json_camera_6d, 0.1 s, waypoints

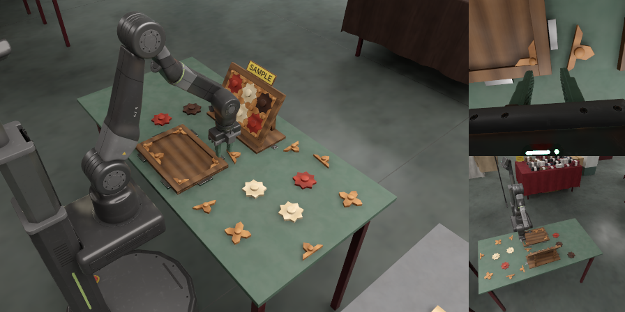R -39 -18 1484, -5 69 72, 80 -40 44, 39. Base. Camera 1061, 0 -74 -67
{"arm": {"position": [-0.039, -0.018, 1.484], "rotation": [-0.594, -0.601, 0.534, 0.803, -0.400, 0.442], "gripper": 0.039}, "base": [0.000, 0.000, 0.000]}

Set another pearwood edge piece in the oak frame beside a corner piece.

{"arm": {"position": [0.062, -0.022, 1.489], "rotation": [-0.593, -0.600, 0.536, 0.803, -0.401, 0.440], "gripper": 0.038}, "base": [0.000, 0.000, 0.000]}
